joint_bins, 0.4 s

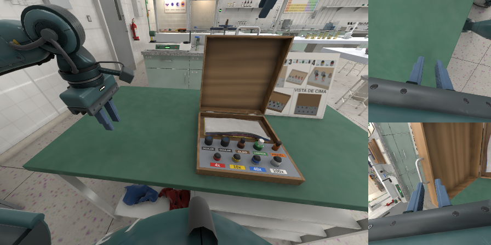R joints 133 24 -97 62 -88 83 -52, 613 -172 1209, 69 -1 -73, -73 0 -69, 24. L joints 116 61 -89 123 -71 101 153, 358 237 961, 9 1 -100, -100 2 -9, 24. Torso joints 245. Base. Head 6 40. Camera 113 9 1182, 76 7 -64, 10 -100 0

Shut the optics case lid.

114 110 125 91 126 114 111 55 127 141 128 133 125 130 120 56 128 128 128 128 128 128
